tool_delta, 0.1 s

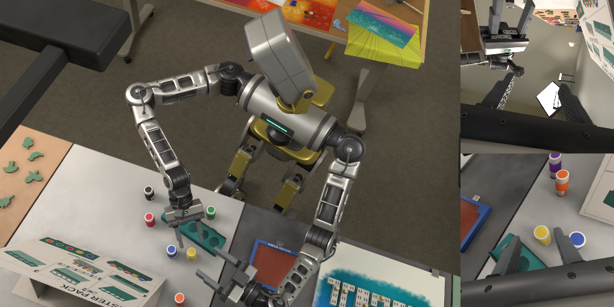R -28 1144 349, 23 71 -66, -95 2 -31, 52. L 26 1028 255, -83 1 56, -56 -18 -81, 70. Base. Camera 1240, 7 86 50, 100 -8 0

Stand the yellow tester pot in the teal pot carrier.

R504505503502502495500 L500500500
